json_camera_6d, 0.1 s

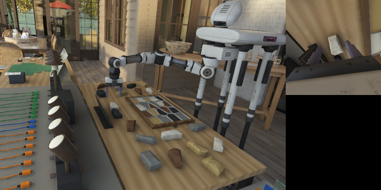R -198 2 1345, -9 93 35, 97 0 25, 76. Base. Camera 564, 8 -93 -35
{"arm": {"position": [-0.198, 0.002, 1.345], "rotation": [-0.234, -0.359, 0.904, 0.968, 0.000, 0.251], "gripper": 0.076}, "base": [0.000, 0.000, 0.000]}

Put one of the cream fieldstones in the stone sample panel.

{"arm": {"position": [-0.194, 0.010, 1.326], "rotation": [-0.303, -0.357, 0.884, 0.949, -0.025, 0.315], "gripper": 0.077}, "base": [0.000, 0.000, 0.000]}
